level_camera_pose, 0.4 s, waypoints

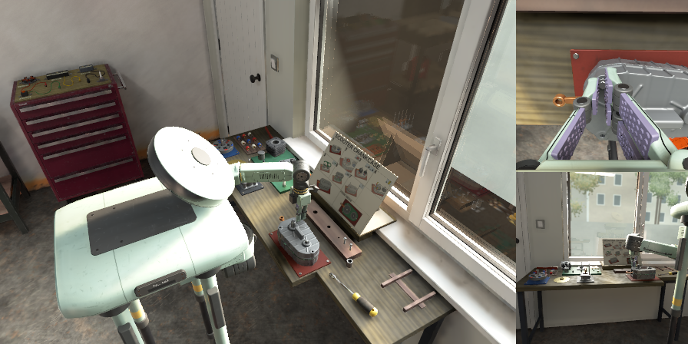R 134 1108 1144, 0 100 0, 44 0 -90, 6. Base. Camera 1209, -3 60 80, 100 4 0
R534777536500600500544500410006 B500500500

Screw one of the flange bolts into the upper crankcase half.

R534777536499600500450500414000
